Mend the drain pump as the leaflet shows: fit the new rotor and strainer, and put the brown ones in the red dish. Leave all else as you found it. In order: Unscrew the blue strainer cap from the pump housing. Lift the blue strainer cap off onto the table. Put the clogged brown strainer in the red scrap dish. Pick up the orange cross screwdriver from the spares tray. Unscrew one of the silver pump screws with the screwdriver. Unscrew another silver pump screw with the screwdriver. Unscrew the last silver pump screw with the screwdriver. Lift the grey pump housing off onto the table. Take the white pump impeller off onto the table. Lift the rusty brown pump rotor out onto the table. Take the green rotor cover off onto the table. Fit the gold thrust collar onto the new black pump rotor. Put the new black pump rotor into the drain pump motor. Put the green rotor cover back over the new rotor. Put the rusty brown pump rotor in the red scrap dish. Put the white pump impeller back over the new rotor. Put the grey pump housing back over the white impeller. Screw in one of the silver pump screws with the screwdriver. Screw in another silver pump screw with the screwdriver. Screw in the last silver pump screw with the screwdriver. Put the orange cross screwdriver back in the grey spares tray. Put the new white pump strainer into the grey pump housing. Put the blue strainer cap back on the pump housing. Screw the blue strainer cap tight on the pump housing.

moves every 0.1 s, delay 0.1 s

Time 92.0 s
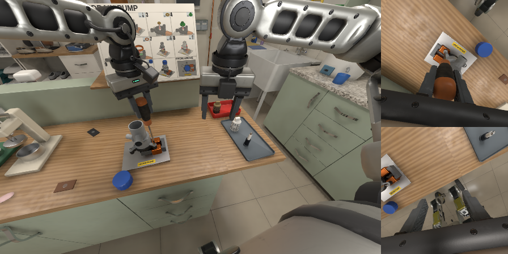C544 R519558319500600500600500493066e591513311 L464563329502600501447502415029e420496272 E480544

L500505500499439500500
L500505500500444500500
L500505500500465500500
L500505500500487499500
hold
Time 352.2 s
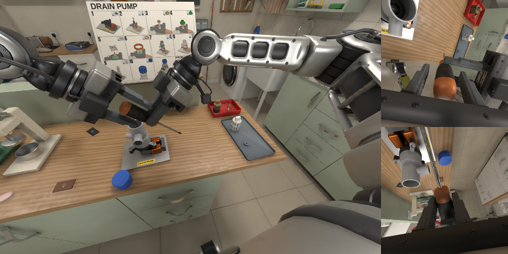C544 R471556314433570475535500406029e580521319 L469551313561574529569433525056e385535252 E480544

L483480492
L476472488
R506500502501498499500 L474473484499501502503
R517502505503494498500 L476481480498503506500
R532504510507488497500 L479493476498507510500
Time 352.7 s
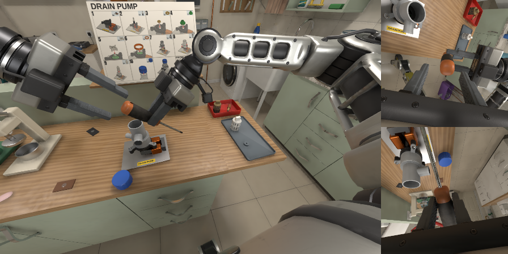C544 R477557316437573474541503409029e582522318 L456539305558578526574437524059e381530245 E480544

R546506515510482495500 L481503472497509513500
R555508517511478494500 L481508470497510516506
R559509518512477493500e522500487 L481509469497511517500
R560511519513477493500 L482509469496511516503
R560512519513477493500 L482509469496510516500
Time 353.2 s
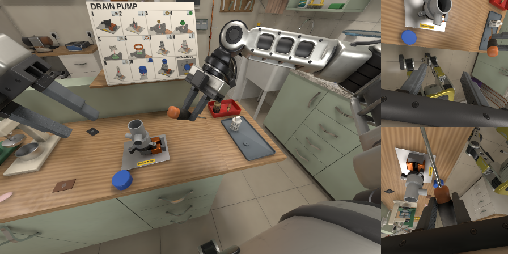C544 R504561325455584470571514431029e594524311 L447542290539591513591460512068e378526239 E480544

R559514519512477493500 L481509470497510516503e497490489
R559516520512477493500 L481509470497511516500e497493490
R558519520512478493500 L481508470496511516503e498494492
R557521520512478493500 L481508471496510516500e498491490
R557522520512478493500 L483506474497509515500e497486486
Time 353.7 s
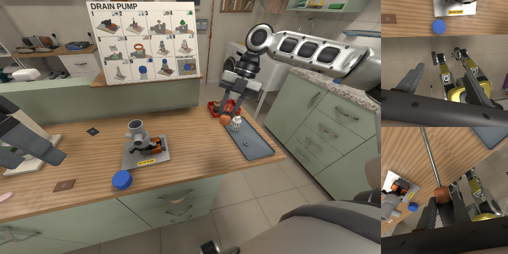C544 R535570335477594476594516470029e604526303 L436547273511599503599489494074e377522233 E480544

R556523520512478493500 L487505480498507511500e498486486
R556524521512479493500 L492503488498504507500e499491492
R556524522512479493500 L496501495e500496497
R552526520512479494500 L499500499500500501503
R546530518512479494500 L500500500500500500500
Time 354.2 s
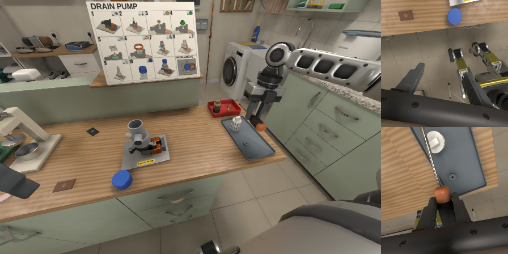C544 R565583346495599491599506513029e612530294 L432548267499600500599501488077e376517229 E480544

R535535514509484495500
R522539509505493497500
R511542504
R504542501
R500536500
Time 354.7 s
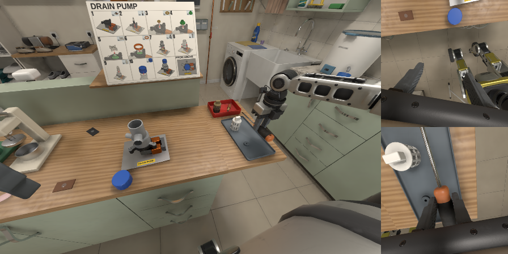C544 R576605350500600499596500527029e614533291 L432548267500600500599500488077e376517229 E480544

R499526501
R500518500
R500512500
R499507500
hold
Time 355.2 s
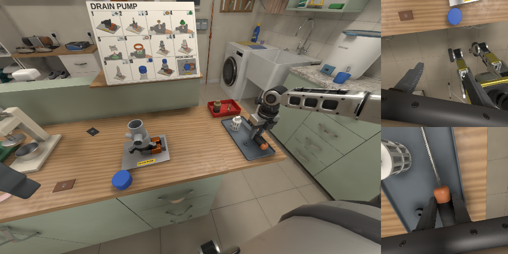C544 R576614351500600500596500527029e613535293 L432548267500600500599500488077e376517229 E480544

R500503499500500500510
R500503499500500501509
Re500497501
R500499500500500500500
hold
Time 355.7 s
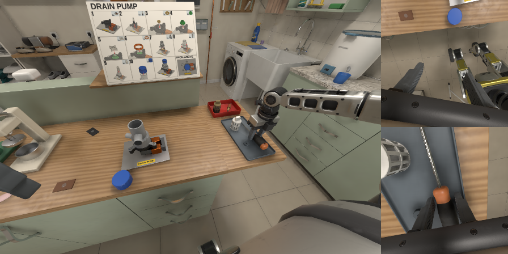C544 R576615351500600500596500527038e613535293 L432549267500600500599500488077e376517229 E480544

R500500500
hold
hold
R500490500
R500478500
R500466500
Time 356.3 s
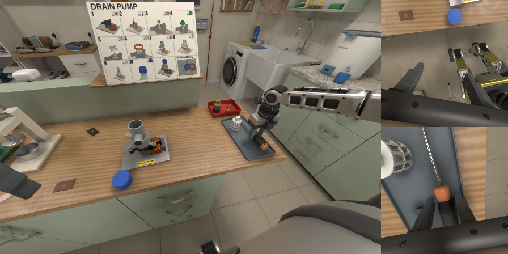C544 R576608351500600500596500527038e613534292 L432549267500600500599500488077e376517229 E480544

R499459500
R497456503
R492459507499500500503
R480472517
R469487526500499500500
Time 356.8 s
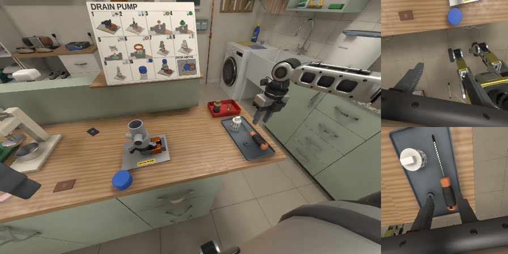C544 R572589355500600500596500527041e612531295 L432549267500600500599500488077e376517229 E480544

R466498529e472496533 Le500500500
R469502527
R476502521
R484502513
R493501506
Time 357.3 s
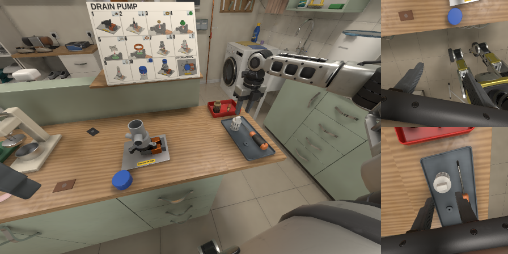C544 R557589367500600499596500528041e599530308 L432549267500600500599500488077e376517229 E480544

R498500502
hold
hold
R501509501500503500500
R501518501500506500500
R501520501500505500500
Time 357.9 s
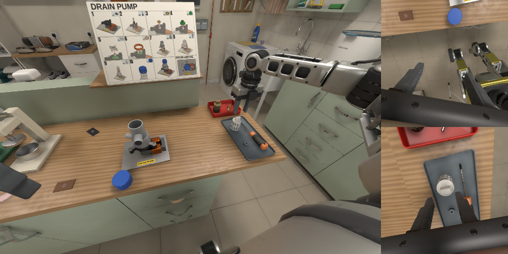C544 R557592367500600500597500525041e598531309 L432549267500600500599500488077e376517229 E480544

R501518501501504500500
R501515500
R500512500
R500507500
hold
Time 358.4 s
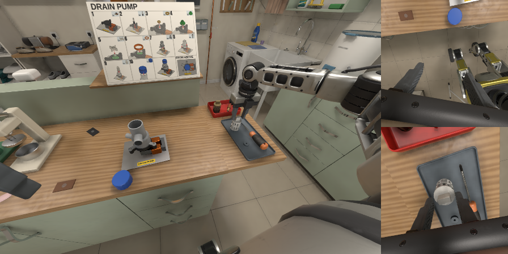C544 R557600368500600500598500520041e598534309 L432549267500600500599500488077e376517229 E480544

hold
R500499500500500500460
hold
hold
R500500500
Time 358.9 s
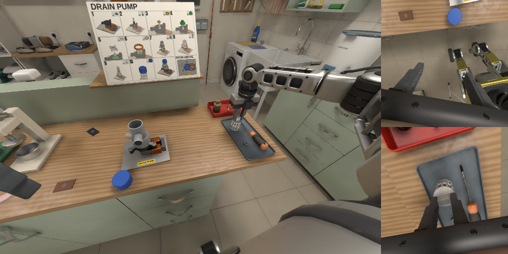C544 R557600368500600500598500520023e598534309 L432549267500600500599500488077e376517229 E480544

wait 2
R500489500
R500475500
R500460500e501485499 Le500500500
R498451500
R493448498
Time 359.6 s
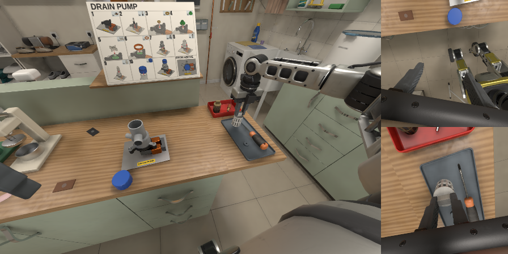C544 R557584368500600501598500520023e599528308 L432549267500600500599500488077e376517229 E480544

R486450495499500500500
R474455491
R463461488500499500500
R452471484500498500500e479484512
R445480482499498500500
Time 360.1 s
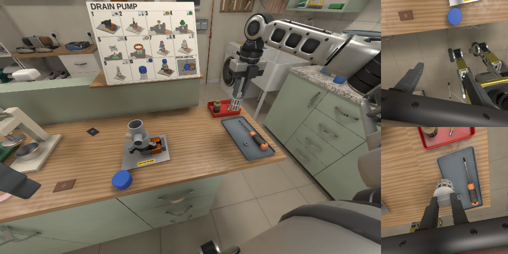C544 R541562362500600500598500521023e592520312 L432548267500600500599500488077e376517229 E480544

R442486481499498500500
R441489481
R442490480500499500500
R442490480500498500500e460489512
R442489481500498501500e458487509
